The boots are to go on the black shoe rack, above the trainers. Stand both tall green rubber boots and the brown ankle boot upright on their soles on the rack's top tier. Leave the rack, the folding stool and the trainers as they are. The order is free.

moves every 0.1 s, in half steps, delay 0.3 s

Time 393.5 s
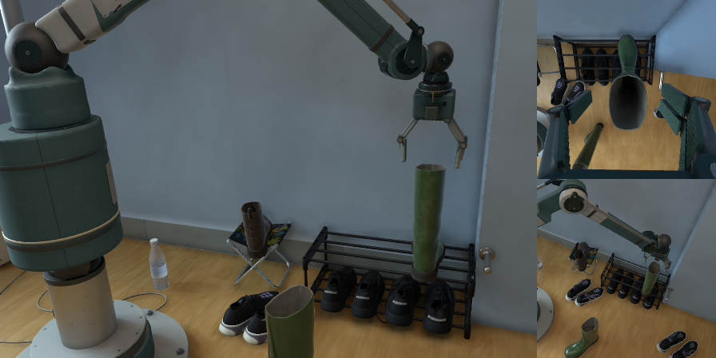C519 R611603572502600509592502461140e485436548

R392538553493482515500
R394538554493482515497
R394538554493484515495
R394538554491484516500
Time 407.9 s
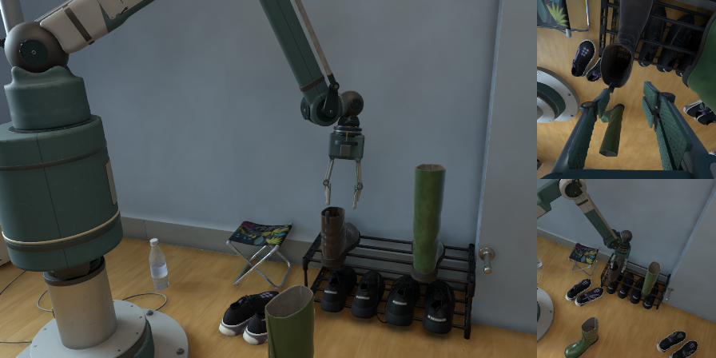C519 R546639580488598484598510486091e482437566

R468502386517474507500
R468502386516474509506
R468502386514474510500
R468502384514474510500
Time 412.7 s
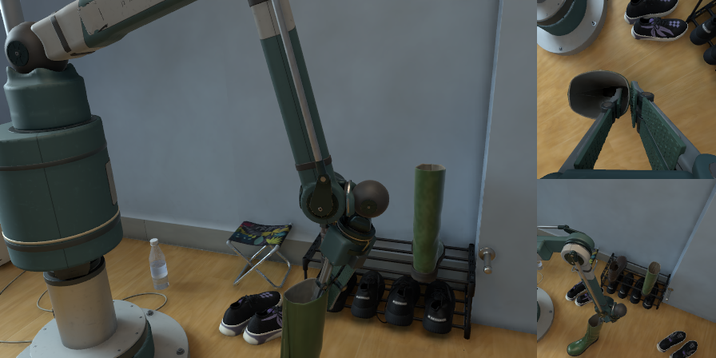C519 R521666492465592516579521557017e494463494

R499410498
R500400500
R500406500
R500426500
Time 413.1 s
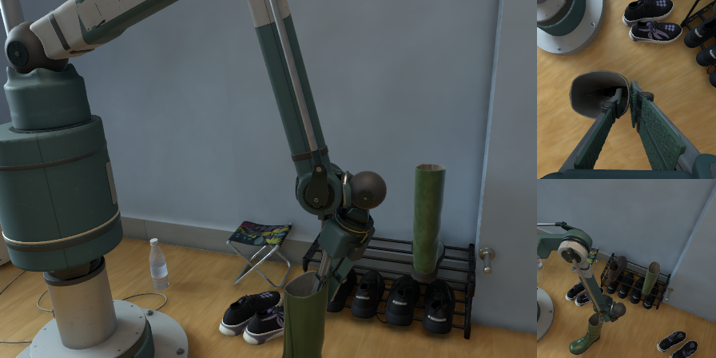C519 R522658492467593518580517557016e491455494

R497448499
R498474501
R500490500
hold
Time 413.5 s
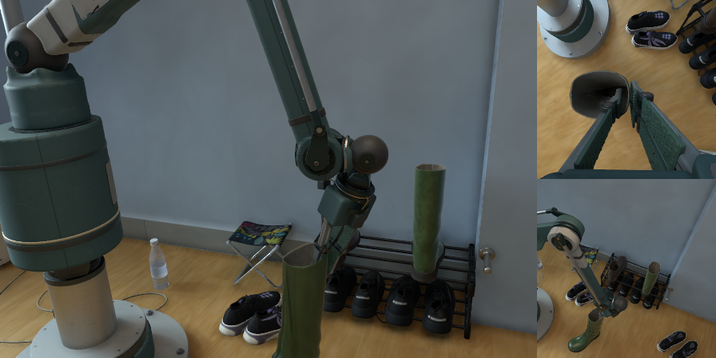C519 R522639492467593517580518557016e483438496

hold
R500490500494490508500
R500482500495478510500
R500474500496466508500
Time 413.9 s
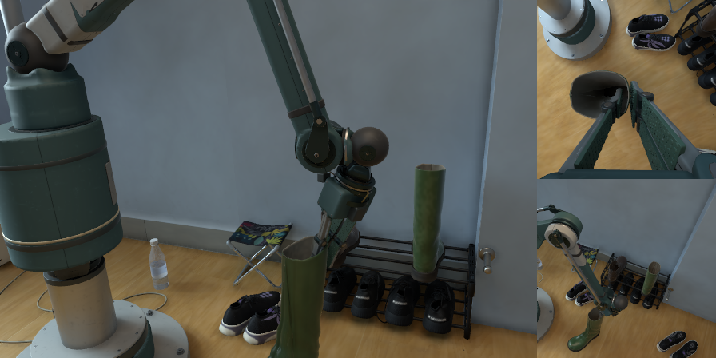C519 R522636492467593518580518557016e482436496

R500470500499458504500
R499468498501454504500
R500468500500450506500
R500468500500450506500
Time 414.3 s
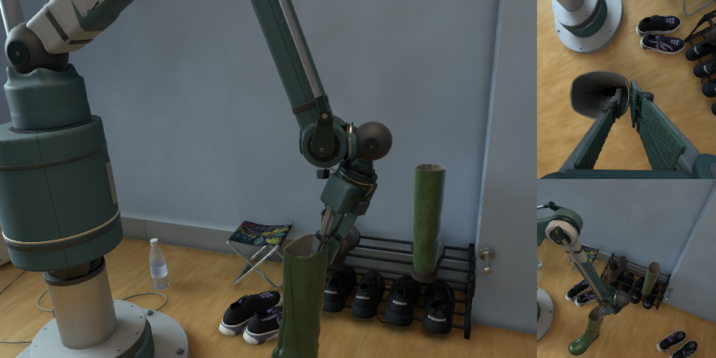C519 R522632492462592508566520573016e482433502

R502470499498450505500
R502470499499450504500
R500468500498450505500
R500470500499450504500
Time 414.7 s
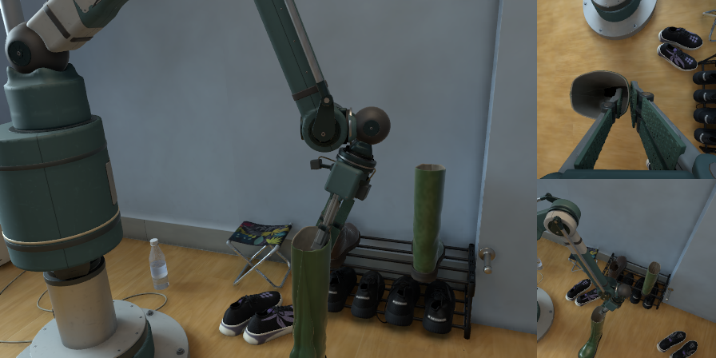C519 R521627492461592497537519591016e480429507

R500470500499450503500
R500470500497450503500
R500468500497450503500
R502468499497450503500
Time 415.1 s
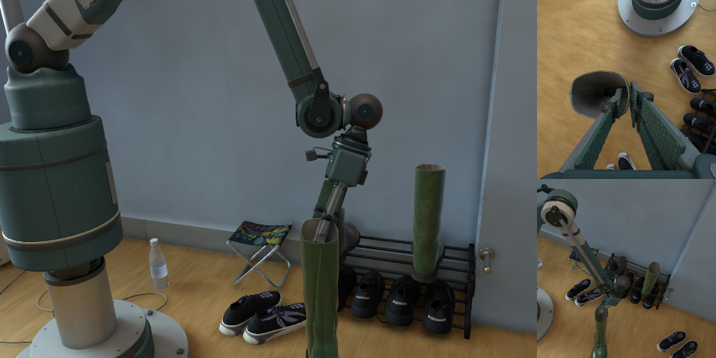C519 R522621492464592483497517598016e477423514

R500470500498450501500
R501468502498450501500
R502468499496450501500
R503468501496452501500
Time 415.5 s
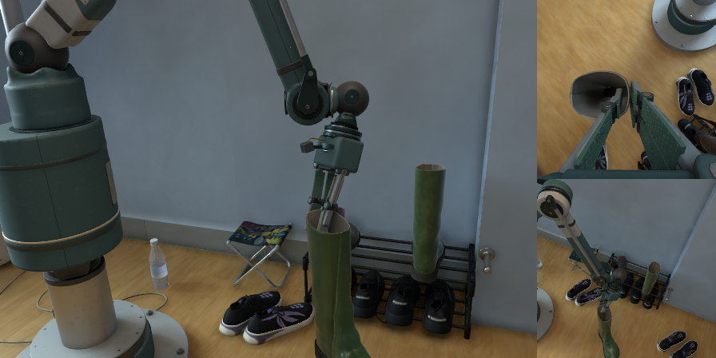C519 R522614492474592471454515588016e471414520

R505470502497452499500
R508472504497450499500
R511478507496450499500
R514482510496450499500
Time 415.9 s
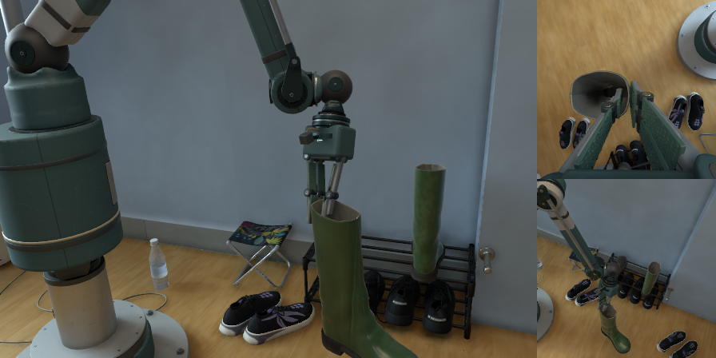C519 R522609492485593465426513566016e467408522

R519486512497450499500
R522488514497450499500
R522492514497450499500
R522496515497450497500
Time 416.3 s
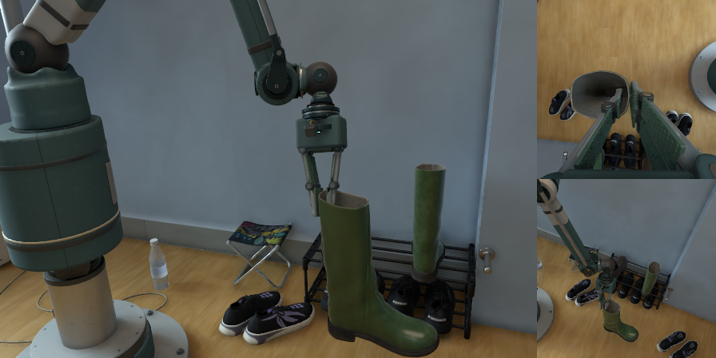C519 R525604493501593463404512527016e461402525

R524496515499450496500
R524496515499450498500
R524496513499450498500
R524494515499450496500
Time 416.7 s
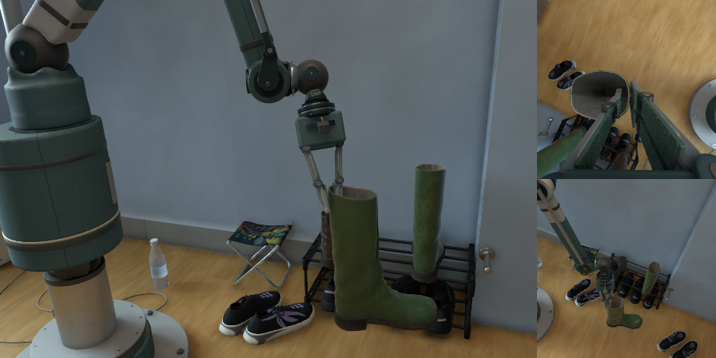C519 R530604496512593465401510492016e460401525

R524494515499450496500
R522494515499452498500
R524496521501450496500
R531496534501450496500
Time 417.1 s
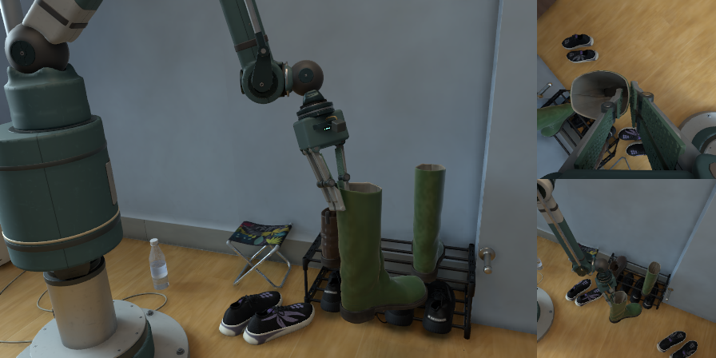C519 R535604499523593473412509453016e459400523

R539496550501452496500
R545496573501460497500
R552496592505468496500
R551498603507478495500
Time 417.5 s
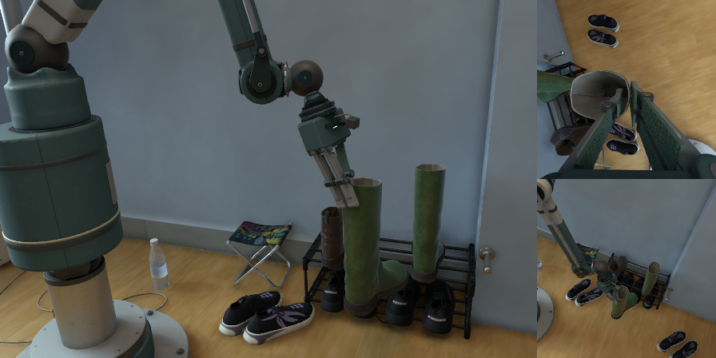C519 R541604505531594484437507423016e459400522

R547498602506488494500
R544498605
R542498606
R542500608
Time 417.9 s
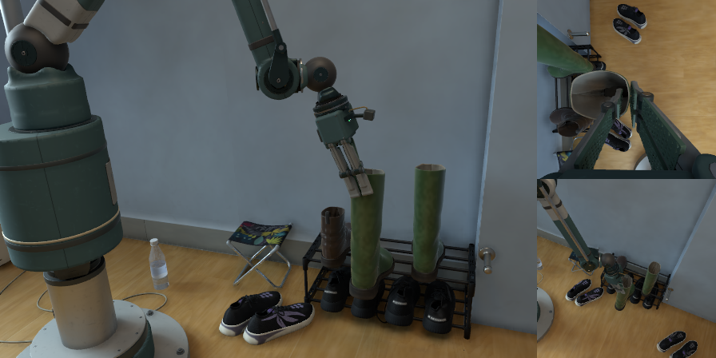C519 R552604524532594491459505409016e461402530

R543500604
R542498600
R537502593
R528516573
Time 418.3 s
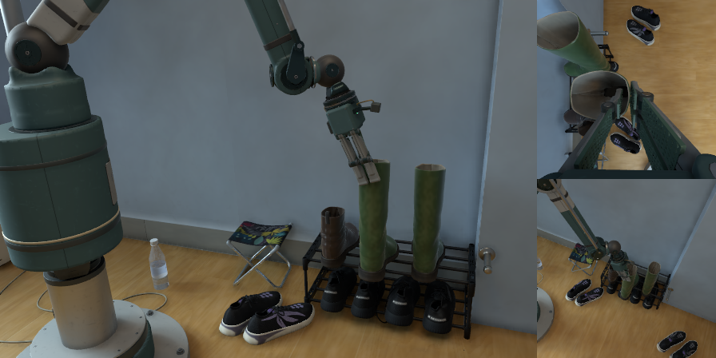C519 R562604547533594490460504408016e463405544

R519532548
R509534525508498497500
R503532508
R499516498
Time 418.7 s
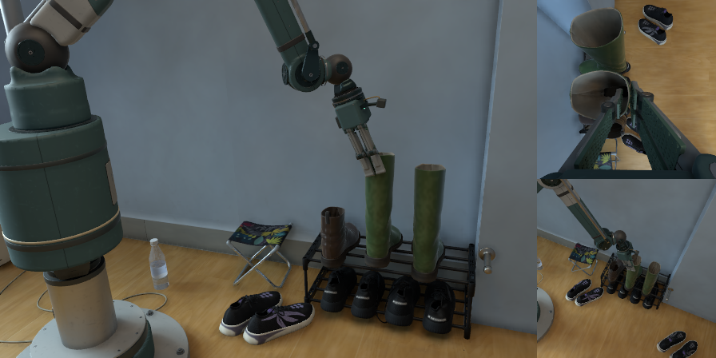C519 R570607567534594490460505408016e466411555

hold
R497494499
hold
R498494501508500497500
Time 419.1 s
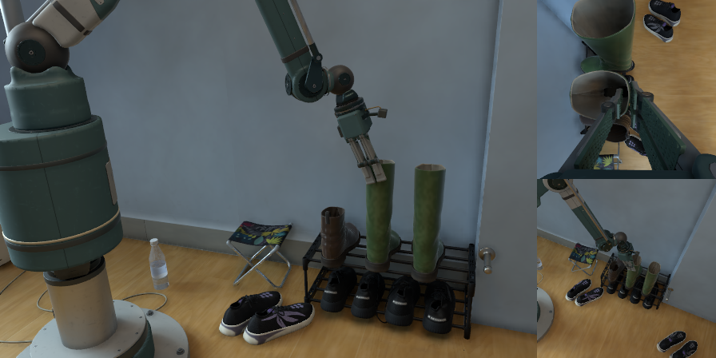C519 R571614570533594492462506408016e470417558

hold
R500498500507500495500
R500504500504500494500
R500506500505500496500
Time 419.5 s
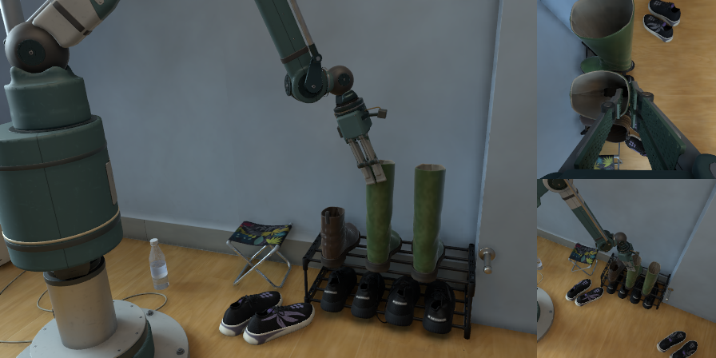C519 R571614570534594493461507408016e470416557

R498506501
R498506501
R500506500
R500508500
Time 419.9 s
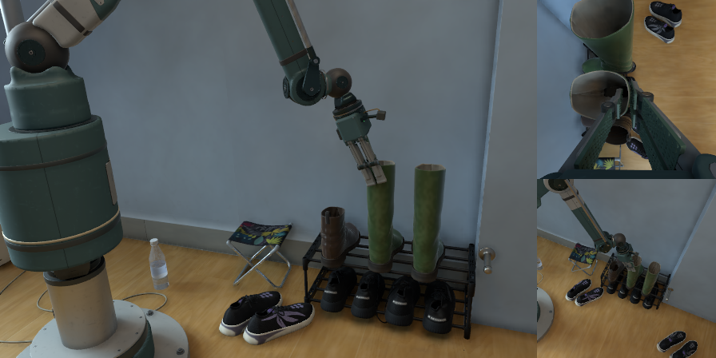C519 R571616570536593494461508408016e471418557

R500496500504500499500
hold
hold
hold
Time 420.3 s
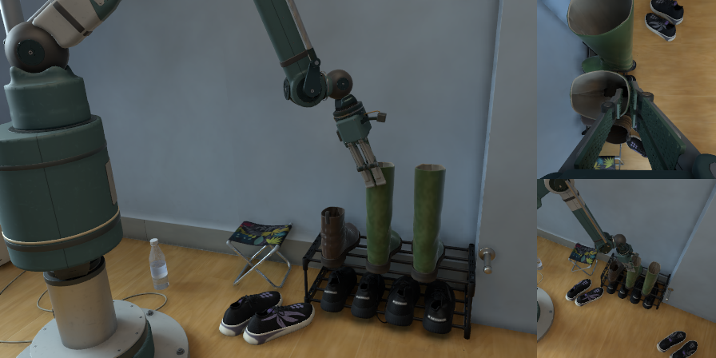C519 R571616570535594494461509408016e472418557

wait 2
R501500502504500494500
R501504502
R503504501505502496500
hold
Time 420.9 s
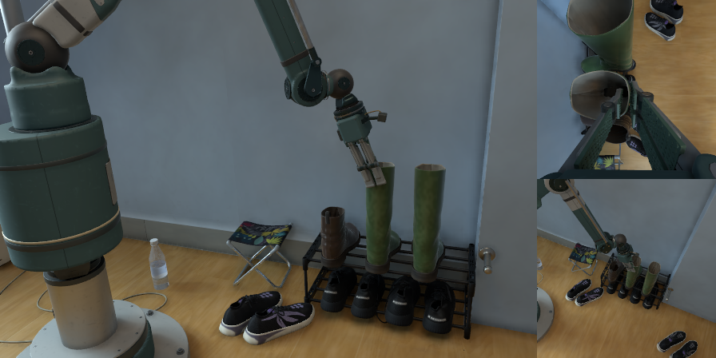C519 R571616570534594494461508408016e472418557

hold
hold
R500496500502500499500
hold
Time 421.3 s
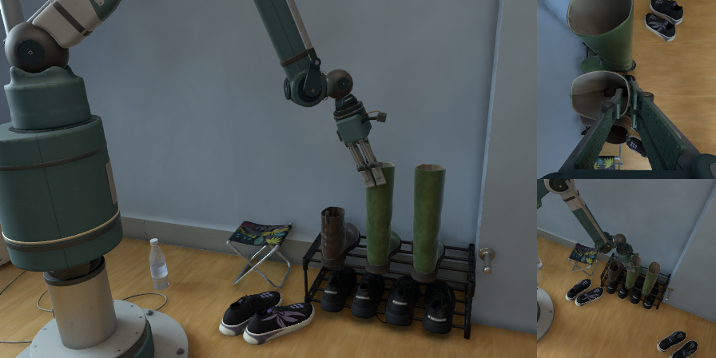C519 R571616570535594494461508408016e472418557

hold
hold
hold
R500496500
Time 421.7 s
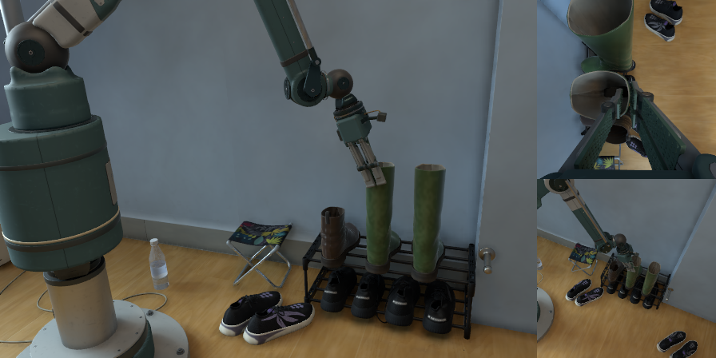C519 R571616570535594494461508408016e472418557

hold
hold
hold
R500500500500500500529
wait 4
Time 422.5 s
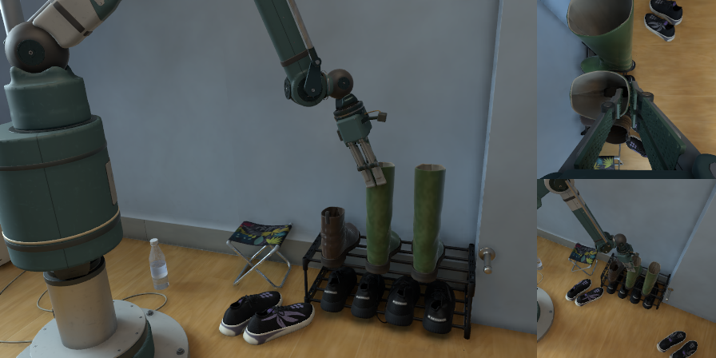C519 R571616570534594493461508408016e472418557

hold
R500498500
R500486500503500497500
R501470502
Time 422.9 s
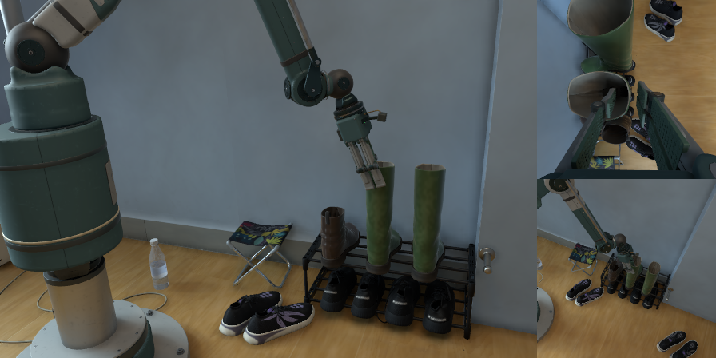C519 R571616570534594494461508408045e472418557

R501444502
R500424500
R497408491
R493402479499500498513
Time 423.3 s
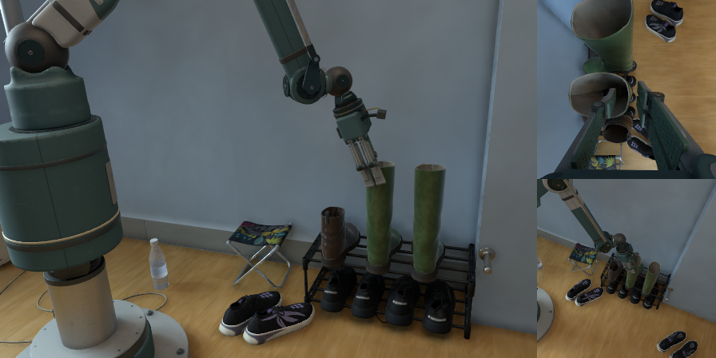C519 R571613570536593495461510408045e470415556

R478418450
R469444424501500497540
R469462418501500497540
R471470430499500498540
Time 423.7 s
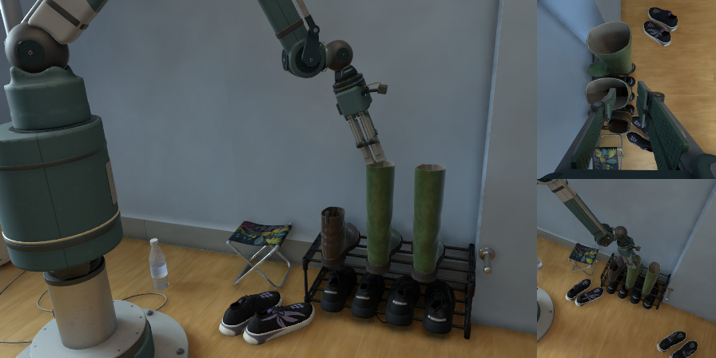C519 R570593568535594495461509408045e457401552

R478480449497500499540
R485486465497502499540
R494494483498502501540
R498498494498500501540
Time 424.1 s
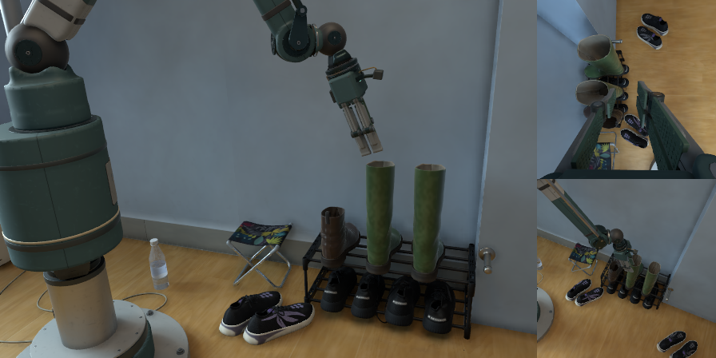C519 R564583552536593496462511408045e448392543

R500500500498500501534
hold
R500500500
hold
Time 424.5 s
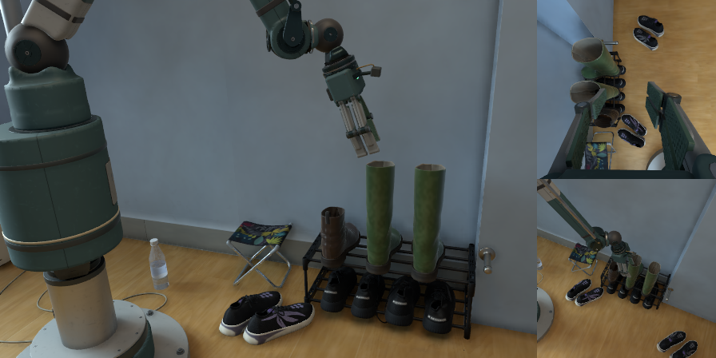C519 R562581547536593495461510408102e446390540

hold
hold
hold
hold
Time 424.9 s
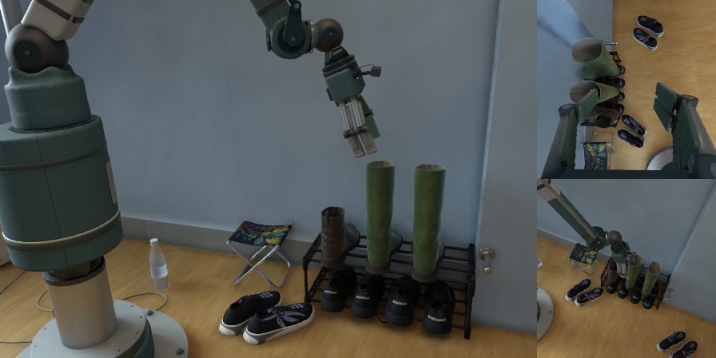C519 R562581547536593495461510408120e446390540

hold
hold
hold
hold
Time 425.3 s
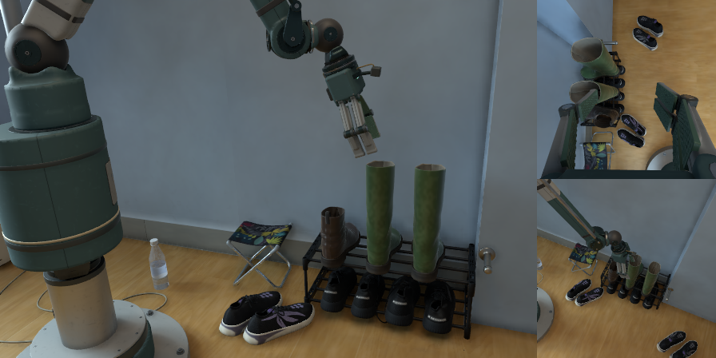C519 R562581547536593495461510408120e446390540

hold
hold
hold
hold
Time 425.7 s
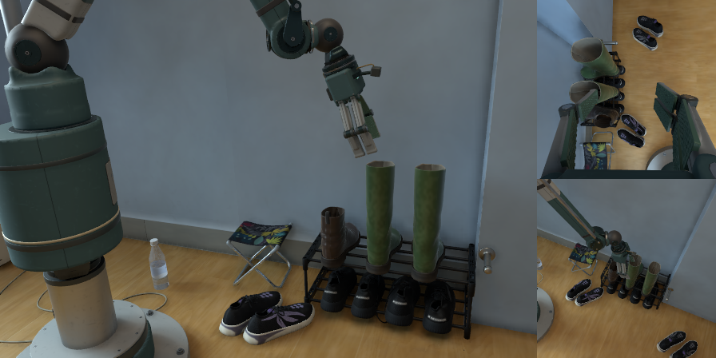C519 R562581547536593495461510408120e446390540

done
